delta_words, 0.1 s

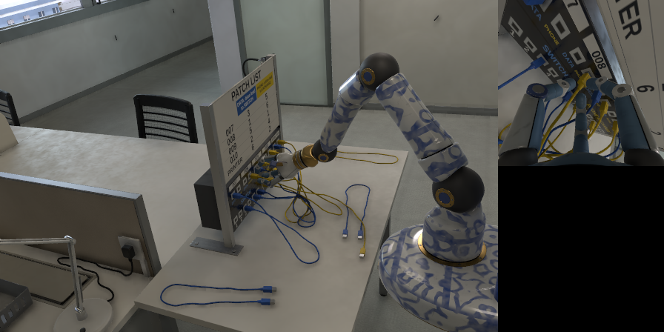R -46 757 1337, -81 47 37, 15 -44 89, 20, tips 0 -18 146, 16 9 146, -16 9 146. Base. Camera 938, -6 47 88, 99 12 0

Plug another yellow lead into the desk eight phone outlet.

R right 0 close 8t500504500i497498500m503498500
